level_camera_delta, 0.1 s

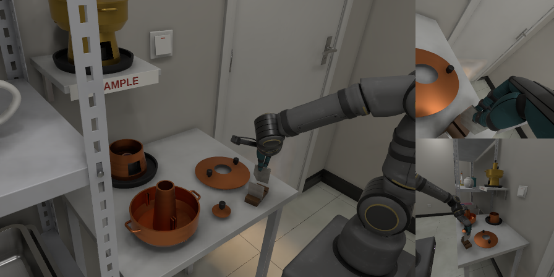R 193 529 797, -3 100 9, 41 -6 91, 0, tips 13 33 105, 18 44 106, 4 45 106. Base. Camera 1427, 4 49 87, 100 -7 0

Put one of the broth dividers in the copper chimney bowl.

R486477491501476499500t501512496i499492497m500496498 B500500500
